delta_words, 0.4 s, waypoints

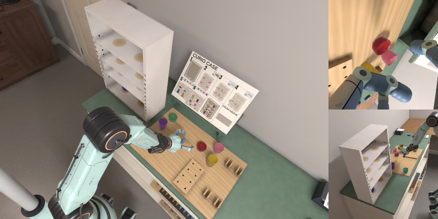R 174 960 451, 67 67 33, 61 -74 28, 71, tips 0 28 102, 44 25 147, -44 26 146. Base. Camera 1071, 5 82 57, 100 -7 0

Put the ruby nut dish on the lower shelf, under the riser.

R right 46 down 34 near 7 tipnear 1 cw 2 tipleft 1 close 1t500500499i500500500m500500500 B500500500
